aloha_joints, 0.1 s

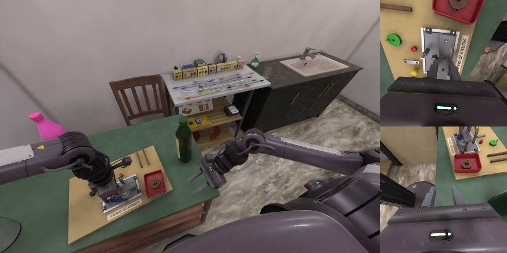R joints -2 70 -24 123 -52 12 30, 320 -131 91, 1 77 -64, 100 -1 0, 40. L joints 100 35 -121 108 -64 0 76, 428 148 74, 0 0 -100, -100 -9 0, 25. Torso joints 703. Base. Camera 127 -33 664, 62 -27 -73, -40 -92 0
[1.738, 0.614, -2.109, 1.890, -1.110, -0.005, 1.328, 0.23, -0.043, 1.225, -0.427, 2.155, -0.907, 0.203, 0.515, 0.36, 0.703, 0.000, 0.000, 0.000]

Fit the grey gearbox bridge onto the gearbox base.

[1.717, 0.612, -2.117, 1.879, -1.094, -0.022, 1.319, 0.16, -0.044, 1.226, -0.427, 2.156, -0.906, 0.203, 0.515, 0.36, 0.703, 0.000, 0.000, 0.000]
